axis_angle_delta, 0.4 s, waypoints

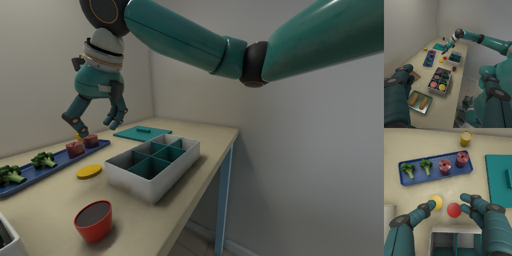R 548 -129 108, 46 12 -88, 37 -93 7, 46, tips 0 -32 145, 12 31 147, -12 31 147. L 274 269 390, 44 -78 -44, -84 -53 9, 126, tips 0 75 145, 12 -74 147, -12 -74 147. Base. Head -46 17. Camera 173 -67 199, 67 -69 -30, -72 -70 0

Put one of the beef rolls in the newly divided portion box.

right position: 7.3 4.3 0.0; rotation: -0.33 -0.43 0.84 5.6; gripper: 4.7; thumb: 0.0 0.0 0.0; index: 0.0 0.0 0.0; middle: 0.0 0.0 0.0
left position: 0.0 0.0 0.0
base: 0.0 0.0 0.0
